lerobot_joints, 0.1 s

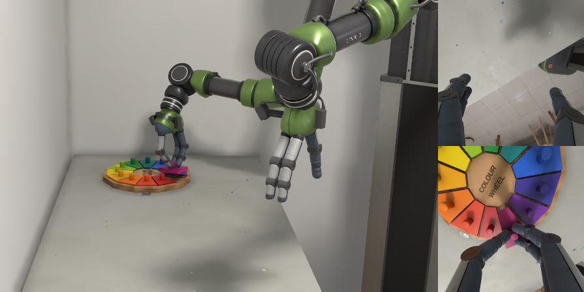R joints 84 4 89 38 -87 109, 195 -616 64, -2 11 -99, -98 17 3, 3, tips 0 -9 145, 12 11 147, -12 12 147. L joints -16 75 3 11 -115 17, 682 29 276, 0 0 -100, -100 0 0, 126, tips 0 75 145, 12 -74 147, -12 -74 147. Torso joints 756. Base. Camera 1763 577 680, -80 -53 -28, -56 83 3
{"right_j1.pos": 83.5, "right_j2.pos": 4.2, "right_j3.pos": 89.2, "right_j4.pos": 38.1, "right_j5.pos": -87.2, "right_j6.pos": 108.8, "right_grip.pos": 2, "right_thumb_x.pos": 0.0, "right_thumb_y.pos": -8.7, "right_thumb_z.pos": 145.3, "right_index_x.pos": 11.5, "right_index_y.pos": 10.6, "right_index_z.pos": 146.6, "right_middle_x.pos": -11.5, "right_middle_y.pos": 11.7, "right_middle_z.pos": 146.7, "left_j1.pos": -15.9, "left_j2.pos": 74.5, "left_j3.pos": 2.6, "left_j4.pos": 11.2, "left_j5.pos": -115.5, "left_j6.pos": 17.2, "left_grip.pos": 100, "left_thumb_x.pos": 0.0, "left_thumb_y.pos": 75.2, "left_thumb_z.pos": 145.4, "left_index_x.pos": 11.5, "left_index_y.pos": -74.1, "left_index_z.pos": 146.5, "left_middle_x.pos": -11.5, "left_middle_y.pos": -74.1, "left_middle_z.pos": 146.5, "t1.pos": 755.7, "forward.pos": 0.0, "left.pos": 0.0, "turn_left.pos": 0.0}

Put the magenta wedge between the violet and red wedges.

{"right_j1.pos": 83.6, "right_j2.pos": 4.2, "right_j3.pos": 88.6, "right_j4.pos": 38.2, "right_j5.pos": -86.9, "right_j6.pos": 108.5, "right_grip.pos": 0, "right_thumb_x.pos": 0.0, "right_thumb_y.pos": -3.5, "right_thumb_z.pos": 143.4, "right_index_x.pos": 11.5, "right_index_y.pos": 5.7, "right_index_z.pos": 144.8, "right_middle_x.pos": -11.5, "right_middle_y.pos": 7.7, "right_middle_z.pos": 145.4, "left_j1.pos": -15.9, "left_j2.pos": 74.6, "left_j3.pos": 2.4, "left_j4.pos": 11.2, "left_j5.pos": -115.4, "left_j6.pos": 17.2, "left_grip.pos": 100, "left_thumb_x.pos": 0.0, "left_thumb_y.pos": 75.2, "left_thumb_z.pos": 145.4, "left_index_x.pos": 11.5, "left_index_y.pos": -74.1, "left_index_z.pos": 146.5, "left_middle_x.pos": -11.5, "left_middle_y.pos": -74.1, "left_middle_z.pos": 146.5, "t1.pos": 755.7, "forward.pos": 0.1, "left.pos": 0.0, "turn_left.pos": 0.0}
